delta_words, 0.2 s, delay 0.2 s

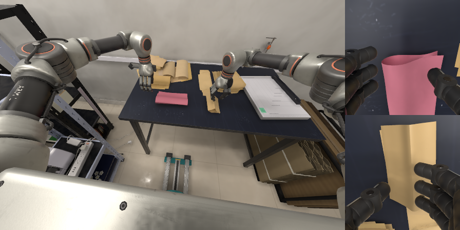R 281 493 528, 1 100 0, -99 1 13, 28, tips 0 -24 145, 23 22 146, 0 22 147, -23 22 147. L -139 441 573, 0 100 0, 20 0 98, 60, tips 0 40 145, 23 -38 147, 0 -38 147, -23 -37 146. Camera 1321, 0 79 62, 100 0 0

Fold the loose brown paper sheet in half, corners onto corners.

R right 14 up 3 near 2 tipaway 0 close 1t500500500i500500500m500500500r500500500 L right 0 close 1t500500500i500500500r500500500
